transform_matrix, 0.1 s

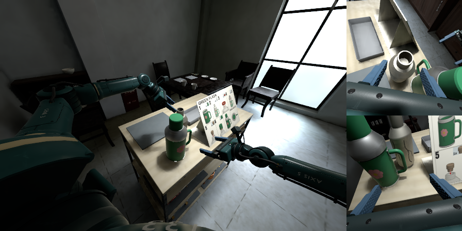R 518 104 1009, 26 83 -49, 95 -30 0, 110. L 573 355 1115, 46 -54 -70, -77 -64 -1, 75. Base. Head 33 35. Camera 103 48 1446, 69 45 -58, 55 -84 0
right matrix: 0.151 0.953 0.263 0.518 0.471 -0.303 0.829 0.104 0.869 -0.002 -0.494 1.009; gripper: 0.110
left matrix: 0.442 -0.769 0.461 0.573 -0.548 -0.639 -0.540 0.355 0.710 -0.013 -0.704 1.115; gripper: 0.075
base: 0.000 0.000 0.000
head: 0.577 0.613

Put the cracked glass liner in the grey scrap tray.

right matrix: 0.152 0.953 0.263 0.518 0.470 -0.304 0.829 0.103 0.869 -0.002 -0.494 1.008
left matrix: 0.444 -0.770 0.459 0.588 -0.549 -0.638 -0.540 0.335 0.708 -0.013 -0.706 1.094; gripper: 0.061
